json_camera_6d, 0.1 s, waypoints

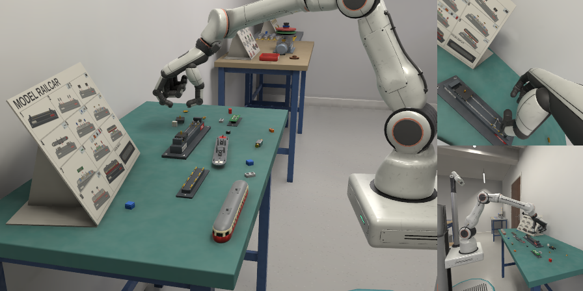R -122 -119 1492, 0 94 34, -100 -1 3, 23, tips 24 36 154, 24 98 156, 9 62 105, -14 57 93, -31 57 83. Base. Camera 485, 0 -94 -34
{"arm": {"position": [-0.122, -0.119, 1.492], "rotation": [-0.036, 0.343, -0.939, -0.999, -0.014, 0.033], "gripper": 0.023, "thumb": [0.024, 0.036, 0.154], "index": [0.024, 0.098, 0.156], "middle": [0.009, 0.062, 0.105], "ring": [-0.014, 0.057, 0.093], "little": [-0.031, 0.057, 0.083]}, "base": [0.000, 0.000, 0.000]}

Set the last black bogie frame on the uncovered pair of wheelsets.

{"arm": {"position": [-0.127, -0.136, 1.545], "rotation": [-0.082, 0.342, -0.936, -0.997, -0.033, 0.076], "gripper": 0.022, "thumb": [0.024, 0.036, 0.154], "index": [0.024, 0.098, 0.156], "middle": [0.009, 0.062, 0.104], "ring": [-0.014, 0.057, 0.093], "little": [-0.031, 0.056, 0.084]}, "base": [0.000, 0.000, 0.000]}
